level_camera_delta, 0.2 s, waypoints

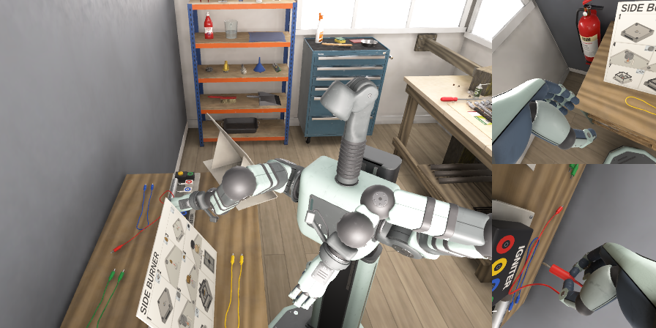R -271 844 1011, -45 47 76, -86 -2 -50, 1, tips 15 28 91, 16 45 92, 6 38 53, -9 36 47. L 118 671 521, -18 87 46, 53 -31 79, 44, tips 12 -11 104, 17 -67 105, 3 -68 105, -11 -68 102. Base. Camera 1839, 0 55 84, 100 1 0

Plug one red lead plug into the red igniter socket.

R503526500506498501499t502514493i503487491m500500500r500500500 L501500501500500500501t500500500i500500500m500500500r500500500 B500500500
